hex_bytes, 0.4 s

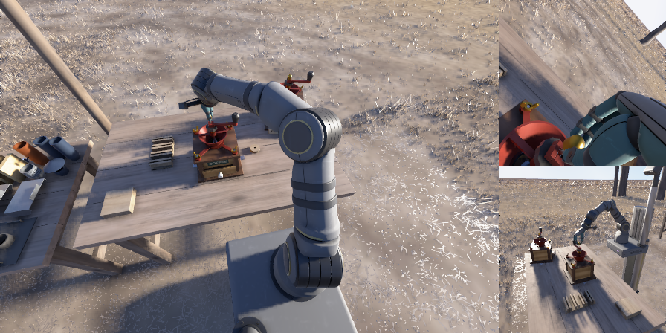R -152 464 565, -3 100 0, -20 -1 98, 10, tips 12 25 105, 18 49 105, 3 47 105. Base. Head -11 54. Camera 1525, 0 81 58, 100 0 0

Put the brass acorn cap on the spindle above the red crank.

80580180B800800800FFF800800800800800800800800800800800800800800
